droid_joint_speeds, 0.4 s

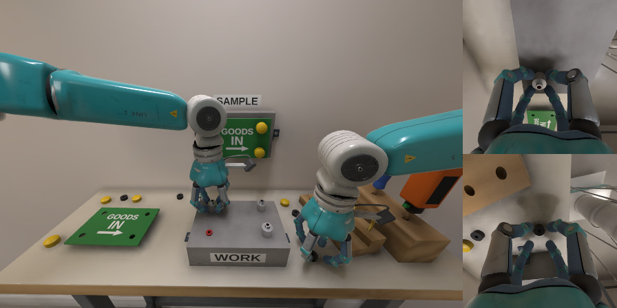R joints 61 44 -86 106 -114 72 133, 378 -177 31, 0 -1 -100, -56 83 0, 34, tips 0 -23 123, 23 0 123, 0 24 123, -24 0 123. L joints 71 22 -79 79 -105 78 -65, 458 47 79, 0 -1 -100, -71 -70 1, 27, tips 0 21 122, 20 0 122, 0 -20 122, -19 0 122. Torso joints 571. Base. Head 0 25. Camera 168 0 348, 91 0 -42, 0 -100 0

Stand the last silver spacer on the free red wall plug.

[0.00, 0.00, 0.00, 0.00, 0.00, 0.00, 0.00, 0.73, 0.000, 0.000, 0.000, 0.000, 0.000, 0.000, 0.000, 0.000, 0.000, 0.000, 0.000, 0.000, 0.08, 0.19, 0.06, 0.32, -0.02, 0.05, 0.19, 0.73, 0.000, 0.003, 0.001, 0.002, 0.000, 0.001, 0.000, -0.003, 0.002, -0.003, 0.000, 0.001, 0.000, 0.000, 0.000, 0.000, 0.00, 0.00]
